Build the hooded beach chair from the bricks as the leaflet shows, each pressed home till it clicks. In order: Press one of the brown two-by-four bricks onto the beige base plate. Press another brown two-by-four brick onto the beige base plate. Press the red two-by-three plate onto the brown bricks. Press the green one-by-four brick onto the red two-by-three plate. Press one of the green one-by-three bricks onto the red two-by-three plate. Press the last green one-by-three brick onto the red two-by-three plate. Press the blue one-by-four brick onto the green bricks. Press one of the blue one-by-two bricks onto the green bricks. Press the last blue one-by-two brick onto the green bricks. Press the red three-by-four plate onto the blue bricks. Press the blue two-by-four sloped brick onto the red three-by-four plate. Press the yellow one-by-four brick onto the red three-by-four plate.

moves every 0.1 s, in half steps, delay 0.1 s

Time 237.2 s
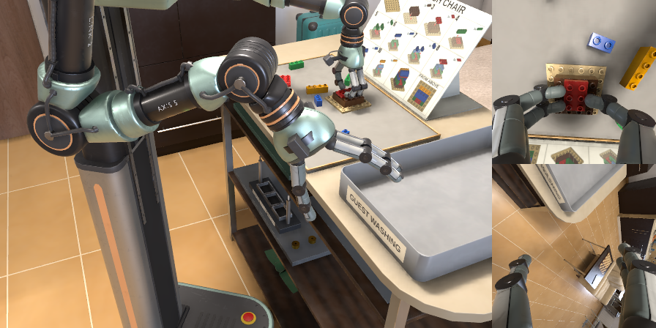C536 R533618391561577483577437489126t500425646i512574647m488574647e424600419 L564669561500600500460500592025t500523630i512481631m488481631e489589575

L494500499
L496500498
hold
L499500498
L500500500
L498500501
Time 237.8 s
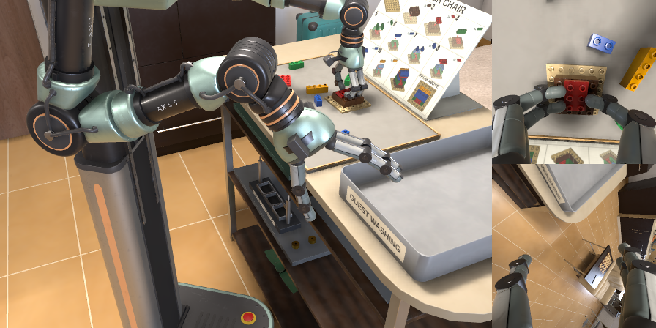C536 R533618391561577483577437489126t500425646i512574647m488574647e424600419 L564669561500600500460500592025t500524630i512481630m488482630e489589574

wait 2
L496500501
L497502500
L497506500
L497510500
L497514500
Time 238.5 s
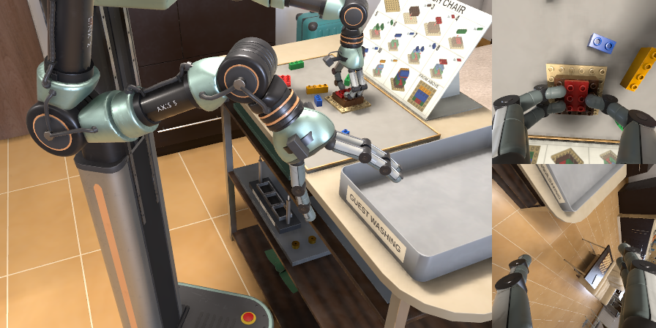C536 R533618391561577483577437489126t500425646i512574647m488574647e424600419 L564669561500600500460500592025t500524629i512482630m488482630e489589574

L497518500
L498520501i500506498m500506498
L498522501
L497524500
hold
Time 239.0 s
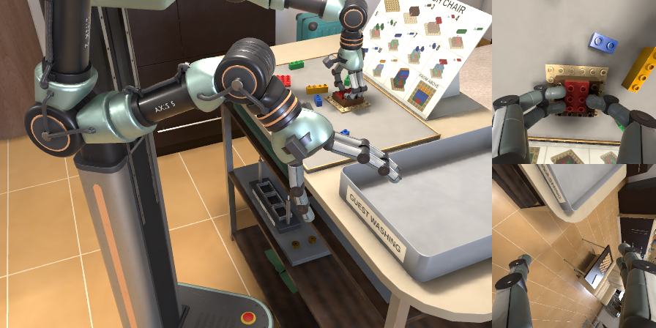C536 R532618390561577483577437489126t500425646i512574647m488574647e424600419 L564670560501600501461500592026t500525628i512482629m488482629e489590573

hold
L498512501
L497502502
L497502500
L497502500
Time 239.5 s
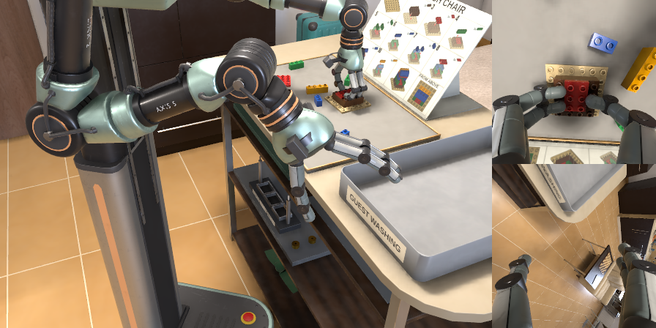C536 R533619391561577483577437489126t500425646i512574647m488574647e424600419 L564670561500600500460500592025t500524629i512481630m488482630e489590574

hold
hold
L497504500
L497508500
L499512498
L499516498
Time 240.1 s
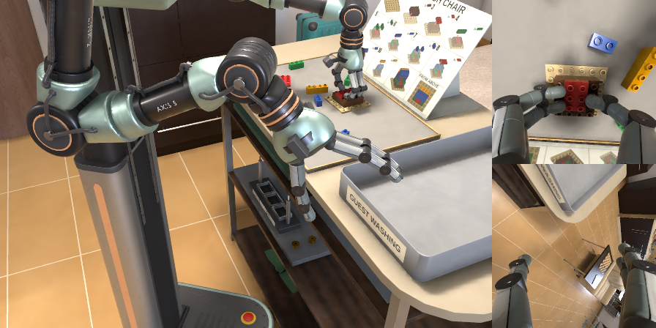C536 R533618390561577483577437489126t500425646i512574647m488574647e424600419 L564670561500600500460500592025t500524629i512481630m488481630e489590574

L499520498
L499526498
L497530500
L497532500
L498534501
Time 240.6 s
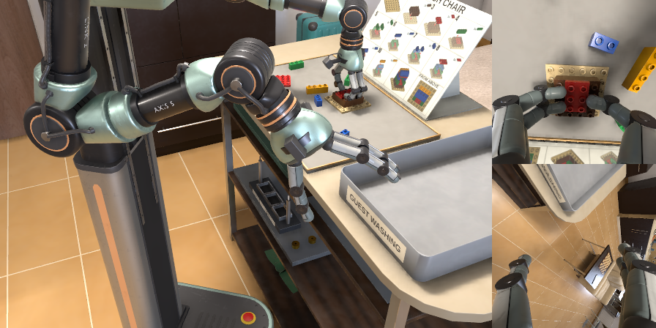C536 R532618390561577483577437489126t500425646i512574647m488574647e424600419 L564670560501600501461500592026t500525627i512482628m488482628e489590573

L498530501
L498518501
L497508502
L497506502
hold
